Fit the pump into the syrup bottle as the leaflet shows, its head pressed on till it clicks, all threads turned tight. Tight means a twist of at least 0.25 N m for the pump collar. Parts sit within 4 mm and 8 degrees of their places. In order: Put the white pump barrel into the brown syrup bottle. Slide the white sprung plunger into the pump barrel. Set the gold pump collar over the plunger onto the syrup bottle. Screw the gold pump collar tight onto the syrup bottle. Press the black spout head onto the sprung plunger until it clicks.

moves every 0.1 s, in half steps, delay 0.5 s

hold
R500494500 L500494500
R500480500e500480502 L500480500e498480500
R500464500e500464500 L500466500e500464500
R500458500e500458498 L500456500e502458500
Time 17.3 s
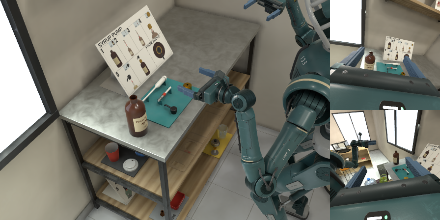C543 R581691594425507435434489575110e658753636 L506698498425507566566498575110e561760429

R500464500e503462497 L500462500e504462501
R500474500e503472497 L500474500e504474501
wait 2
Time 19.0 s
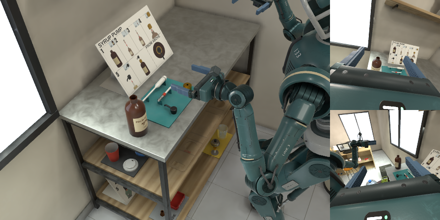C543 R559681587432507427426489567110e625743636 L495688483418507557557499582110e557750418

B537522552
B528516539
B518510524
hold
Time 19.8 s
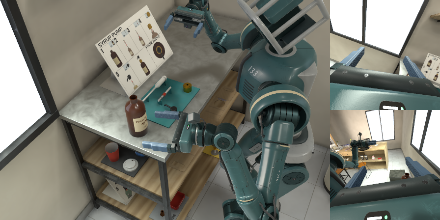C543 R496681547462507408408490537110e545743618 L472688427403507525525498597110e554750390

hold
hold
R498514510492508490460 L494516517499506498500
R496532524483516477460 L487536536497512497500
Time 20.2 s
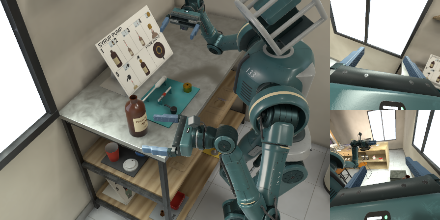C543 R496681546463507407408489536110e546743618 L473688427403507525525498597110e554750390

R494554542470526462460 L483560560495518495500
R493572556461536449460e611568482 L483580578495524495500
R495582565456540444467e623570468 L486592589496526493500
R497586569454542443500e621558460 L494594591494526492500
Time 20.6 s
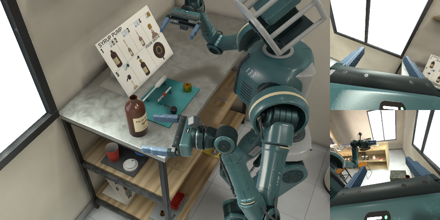C543 R496681546462506408408490537110e547744619 L473688427403507525525499597110e554750390

R498588574455542442500e616546456 L500594593494528492500
R500588574455542442500e604530455 L502592593494528492500
R501590572455542442500e592518459 L498592592494528492500
R501592572455540442500e579508464 L494592591494528492500
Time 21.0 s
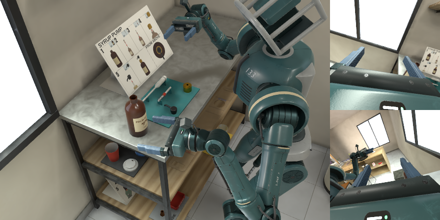C543 R494694556444500417421528554074e569757615 L469702441408512539539500592110e557757396

R501594572455540440500e563502470 L490592592494528492500
R498594567455542442500e546498480 L488588592494528492500
R495594563455542442500e531496491 L483586595494528492500
R493594556455540442500e512496501 L479582594494528492500
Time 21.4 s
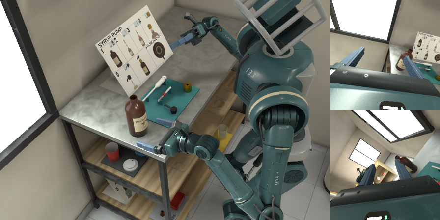C543 R494713572422504438461574555055e592765606 L468722461419519555556502583110e560762401

R488594551455542440500e494496507 L475576595492528492500
R483594543455542440500e476500513 L474568590494524492500
R478590532457540442500e461502517 L476550572496518493500
R476586523458538444500e450504519 L482534549497514495500
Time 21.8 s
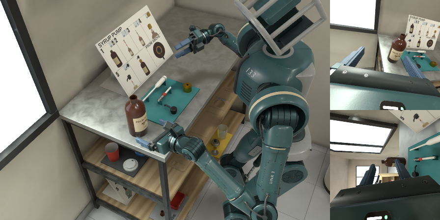C543 R494733587412523459512595529055e603765601 L466741481433526570572502569110e555765407

R478566515467532457500e455502516 L490514524
R482546508477522470500 L496504507
R491522502487512485500
hold
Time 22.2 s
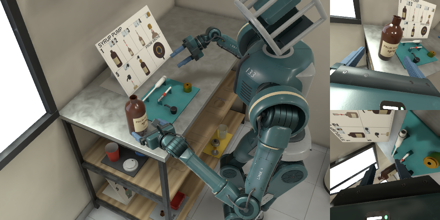C543 R491753597418550473555582487055e598765603 L461757501449532580584501554110e544767417

L498500500
R500500500
L500500500
hold
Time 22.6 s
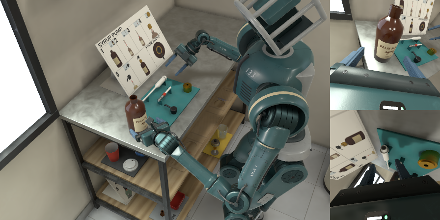C543 R486766600430567475570558458055e591765605 L459760506453534581587500550110e542767419

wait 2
R488516505500500500481 L493506513
R477534511 L488512526498502500500
R468548515500502500500 L479516542
R465552516 L473518551
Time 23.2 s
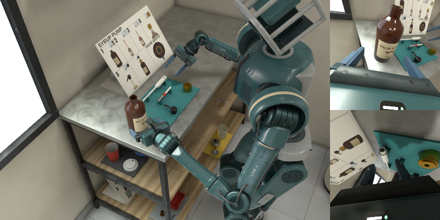C543 R486766600430567476570557457055e591765605 L459760506453534581587500550110e542767419

R472542512 L474520549
R482528508 L477520544
R491514504 L478516540
L478516538
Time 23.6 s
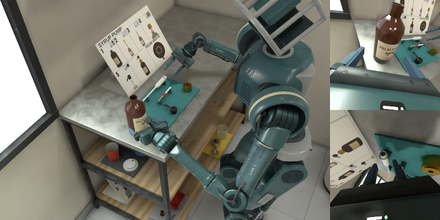C543 R482773602430567476570557457036e589766604 L456762511454535582587500549110e539767423

L483512529
R500500500 L489508518
L496504509
hold
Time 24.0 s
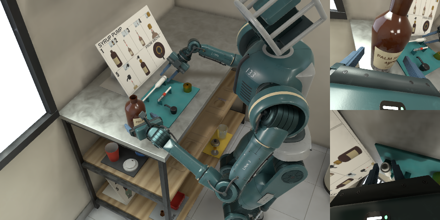C543 R477779604430567476570557457036e586767603 L451766521454535582587500549110e534767432

hold
L500500500
hold
hold
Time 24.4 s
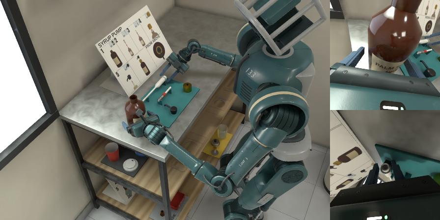C543 R477779604430567476569558457036e586767603 L448768525454535582587500549110e532766436

R500500500500500500464 L500500500500500500460
L500500500500500500460
L500500500500500500460
L500500500500500500460
L500500500500500500460
L498500500500500500490
R500490500 L498500500500500500490
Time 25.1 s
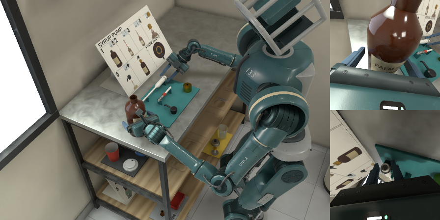C543 R477779604430567476569558457024e586767603 L448768525454535582587500549099e532766436

R499472498502500500500 L498500500500500500490
R496444493506494501500
R492416484513486505500
R486400472522478512500
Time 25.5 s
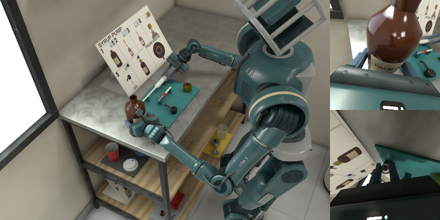C543 R477779604430567476569557457021e586767603 L448768526454535582587500549085e532766436

R481394460531470516500
R477392451538464520500
R475394449540460520500
R475394449540460520500
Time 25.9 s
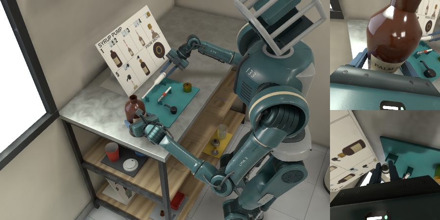C543 R477768602429567476570561463021e582765607 L448768526454535582587500549085e532766436

R474394446540460520500
R474396446540460522500
R474394446540460522500
R476394447540460520500
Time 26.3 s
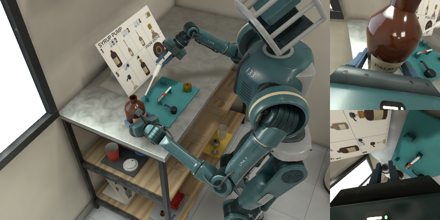C543 R472745592427564476566575499021e571756617 L448768526454535582587500549085e532766436

R476394445540458520500
R473394442542458523500
R470400437542458523500
R468406428544456523500
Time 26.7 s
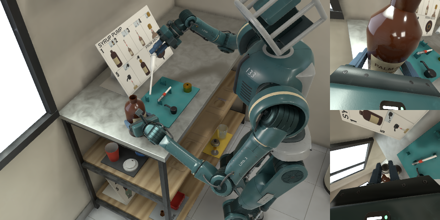C543 R467722581425560473548578540021e554742623 L448768526454534582587500549085e532766436

R466414422545454525500
R462428412547454526500
R457442405549452526500
R455460398547452526500
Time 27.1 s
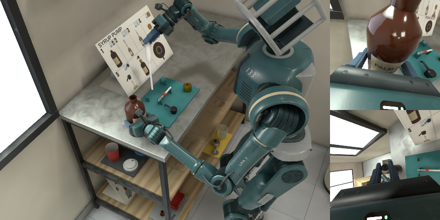C543 R461700568425558469519565574021e534727620 L448768526454534582587500549085e532766436

R453478396545456525500
R461492408538464522500
R470498431527472515500e471486450
R481502460515484508500e483496467
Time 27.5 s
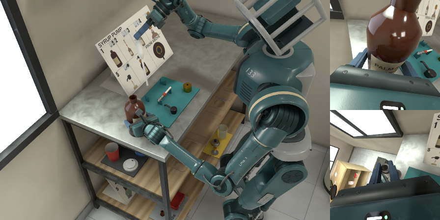C543 R453685550426557463481534592021e518713609 L448768526454534582587500549085e532766436

R492502484505494503500e493500486
hold
hold
hold
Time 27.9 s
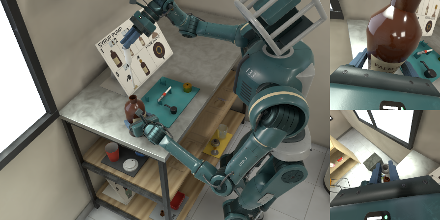C543 R445682530429557460453503588021e510706597 L448768526454534582587500549085e532766436

hold
hold
hold
hold
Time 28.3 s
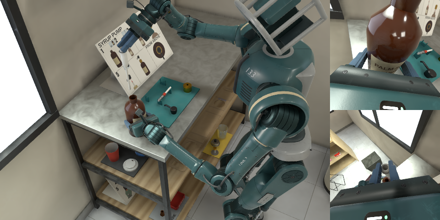C543 R444682528429557459450500587021e509706595 L448768526454534582587500549085e532766436

hold
R508504485
R511510470
R512518466501498502500
R509526473
R506540485500500500500
R503556495
R500574500
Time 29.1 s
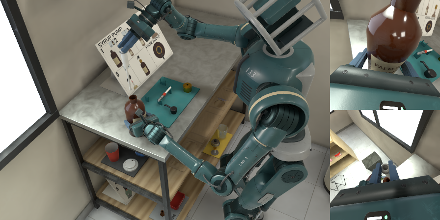C543 R445683525429557459451500587021e508706594 L448768526454534582587500549085e532766436

R500586500
R500590500
R502588500
R502580500
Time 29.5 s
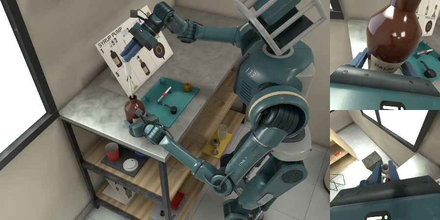C543 R447691522428557459450499587021e509711594 L448768526454534582587500549085e532766436

R500574498
R500568498
R500564500
R502556500
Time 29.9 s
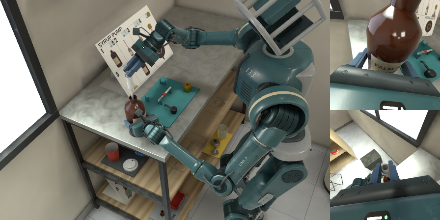C543 R446710522428557459450499587021e514723598 L448768526454534582587500549085e532766436

R502546500
R500534500
R500524500
R500514500
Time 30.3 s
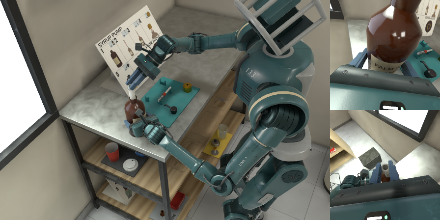C543 R446725522429557459450499587021e519731600 L448768526454534582587500549085e532766436

R500508500
hold
R500508500
hold
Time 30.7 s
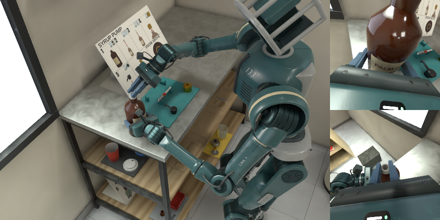C543 R447733522428557459450499587021e521735601 L448768526454534582587500549085e532766436

hold
R500500500500500500500
hold
hold
hold
R500500500500500500520
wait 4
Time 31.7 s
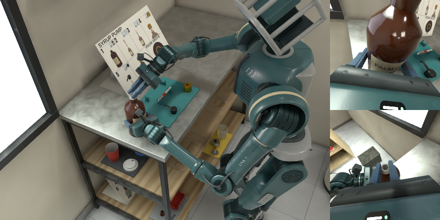C543 R447733522428556459450499587021e522736601 L448768526454534582587500549085e532766436

hold
R503496503
R514486510500500498500
R530474520497502495515
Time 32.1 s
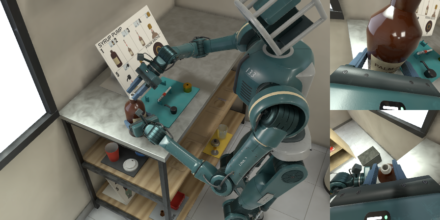C543 R447733522428556459450499587041e522736601 L448768526454534582587500549085e532766436

R549464535489510493500
R558470547478522488500
R557498555462538478500
R547528559451548472500
R541546559446554468500
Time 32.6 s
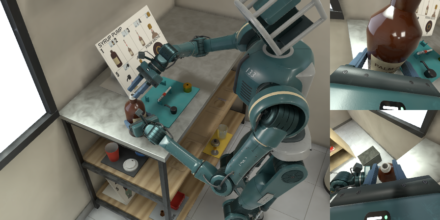C543 R450730524429557459451501587047e523735604 L448768526454534582587500549085e532766436

R537552559444556468500
R536554556444556468500
R538556557444556468500
R538554557446556468500
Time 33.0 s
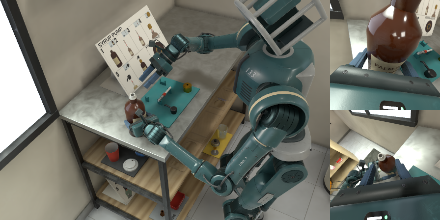C543 R461729535427557463475529592056e532739611 L448768525454534582587500549085e532766436

R538554557446556468500
R538554557444554468500
R540554557444554468500
R538554557446556468500
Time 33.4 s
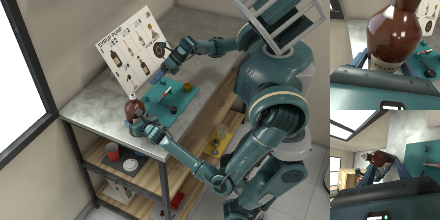C543 R470741548427560468522565572056e548749615 L448768525454534582587500549085e532766436

R539554553446556468500
R539552553446554468500
R536548548451548472500
R526536537464536479500
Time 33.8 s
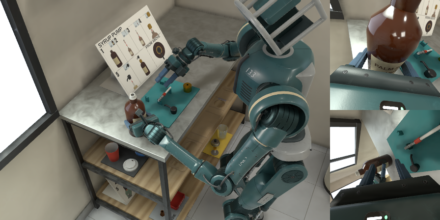C543 R478752560429565471560576525056e567756616 L448768525454534582587500549085e532766436

R515524524477524484500
R506510510489512493500
hold
R500500500
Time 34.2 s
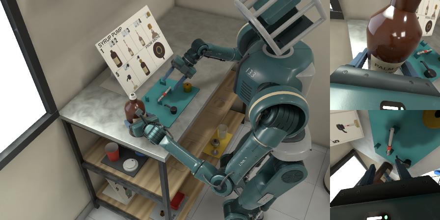C543 R486763571434569471575559470056e584761611 L448768525454534582587500549085e532766436

hold
hold
hold
hold
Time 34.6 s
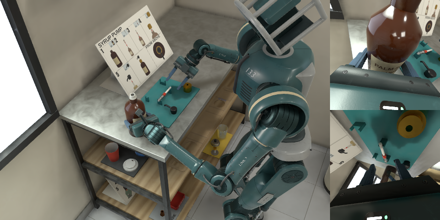C543 R488766575435570471574550455056e588763608 L448768525454534582587500549085e532766436

hold
R499498498
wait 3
R491514502500502498470
R481530503
R472544505500502498500
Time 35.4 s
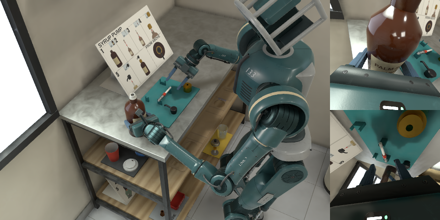C543 R488766574435570471574550455056e587763608 L448768525454534582587500549085e532766436

R469550507500502498500
R476540506
R486524505
R495512503
R498506501
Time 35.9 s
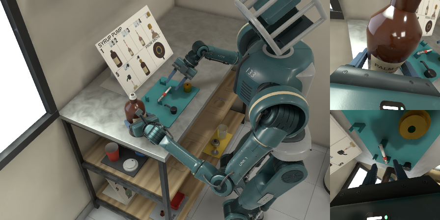C543 R485770575435571472574550455036e586764607 L448768525454534582587500549085e532766436

hold
hold
hold
hold
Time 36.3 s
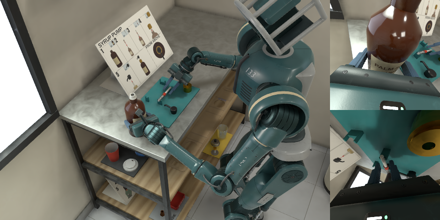C543 R480778576436571473574549454026e585766605 L448768525454534582587500549085e532766436

R501502502501502502500
hold
R501502502
hold
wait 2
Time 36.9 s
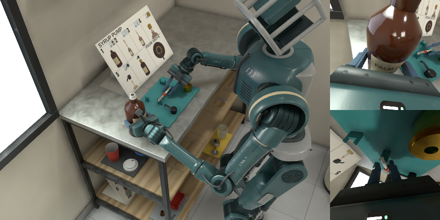C543 R480778576435571473574550454026e585766605 L448768525454534582587500549085e532766436

hold
R500502500
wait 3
R500498500500500500475
hold
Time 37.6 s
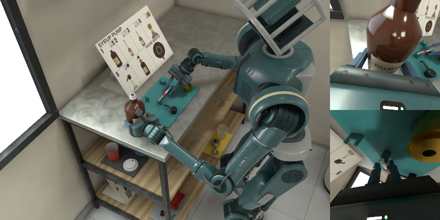C543 R481779577435571474573550454026e586766605 L448768525454534582587500549085e532766436

R500500500
hold
hold
hold
R500490500500498500500e498494510
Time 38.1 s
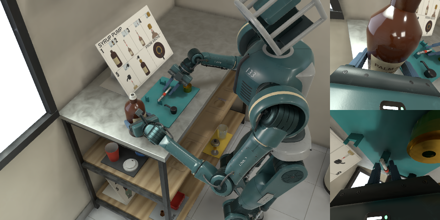C543 R481779577435571474573550454019e586766605 L448768525454534582587500549085e532766436

R500470498502496500500e490490516
R495442488511488507500e476486523
R489418477523476516500e459478533
R484410463533460525500
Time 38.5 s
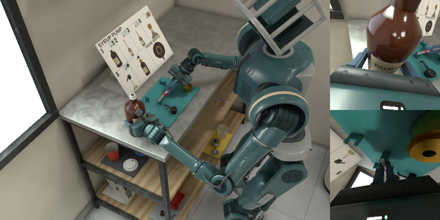C543 R481779577434571474573550454008e586766605 L448768525454534582587500549085e532766436

R480416454541450533500
R478424447547444536500
R478426445550442539500
R478428445550440539500
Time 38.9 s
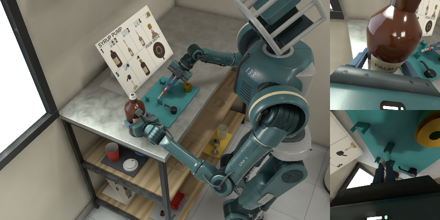C543 R480767574433569473574558466008e581763610 L448768525454534582587500549085e532766436

R478430445549440537500
R478432445549442537500
R481432444549442537500
R481430444549440537500
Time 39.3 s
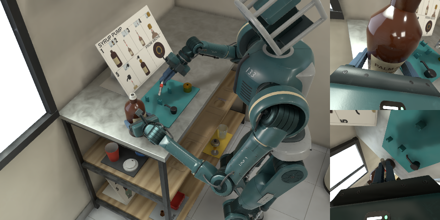C543 R475750563428561468559579517008e568755617 L448768525454534582587500549085e532766436

R481430444550440539500
R481432444550440539500
R483432444549442537500
R482432446549442537500
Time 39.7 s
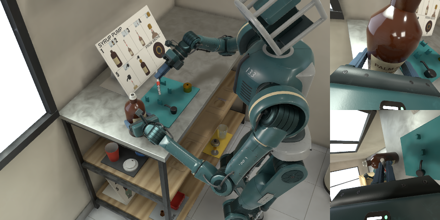C543 R471735551428555458519574565008e553746620 L448768525454534582587500549085e532766436

R482434446549442537500
R485444453541448533500
R490460467531464524500
R494476482517480514500
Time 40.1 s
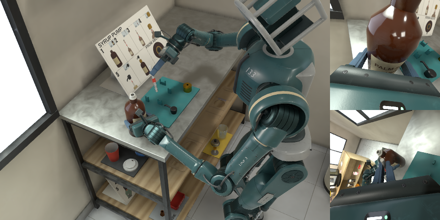C543 R467720539434554448468543584008e537736617 L448768525454534582587500549085e532766436

R498488493509490506500
R499496498
hold
hold
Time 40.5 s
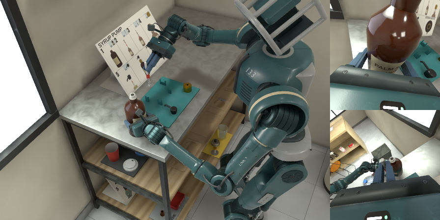C543 R464709529441556442433506574008e525726611 L448768525454534582587500549085e532766436

R500500500500500502500
hold
hold
R477502492502500499500
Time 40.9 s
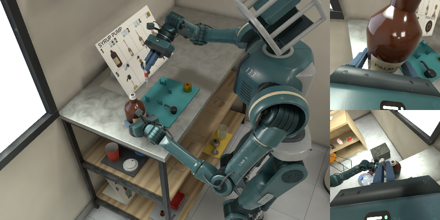C543 R463707528442557442430502571008e523724610 L448768525454534582587500549085e532766436

R455506483507500498500
R440510475509500498500
R438514477506500499500
R451518482504500499500
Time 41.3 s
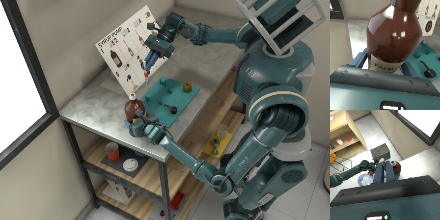C543 R463707528442556441430501571008e523725611 L448768525454534582587500549085e532766436

R468520488504500499500
R485512494
R494504499
hold
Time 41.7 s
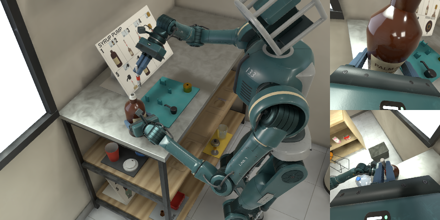C543 R452709524443560444429499571008e517722603 L448768525454534582587500549085e532766436

hold
hold
R500502500
R502506500
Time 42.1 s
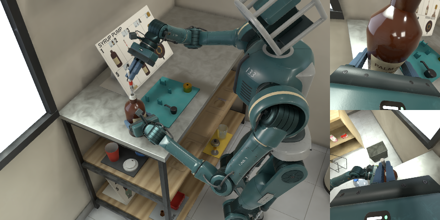C543 R448712522443562445429498571008e515722601 L448768525454534582587500549085e532766436

R502510500
R500512500
R500512500
R500512500
R500512500
R500500500
